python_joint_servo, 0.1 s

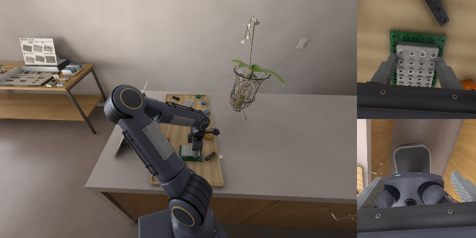R joints -41 18 1 59 -17 115 36, 367 -79 446, 0 0 -100, 0 -100 0, 110. L joints -41 -33 -83 127 -60 58 -28, 178 462 46, 0 0 -100, -30 -95 0, 63. Torso joints 581. Base. Head 76 44. Camera -10 79 678, 17 70 -70, 97 -24 0
right.servo_j([-0.715, 0.318, 0.016, 1.037, -0.291, 2.009, 0.636])
right.gripper.move(0.110)
left.servo_j([-0.712, -0.583, -1.446, 2.215, -1.046, 1.010, -0.492])
left.gripper.move(0.063)
torso.move(0.581)
base.move(0.000, 0.000, 0.000)
head.move(1.326, 0.769)

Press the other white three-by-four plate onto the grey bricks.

right.servo_j([-0.716, 0.323, 0.016, 1.029, -0.292, 2.014, 0.636])
left.servo_j([-0.760, -0.588, -1.519, 2.224, -1.081, 0.976, -0.470])
left.gripper.move(0.053)
torso.move(0.580)
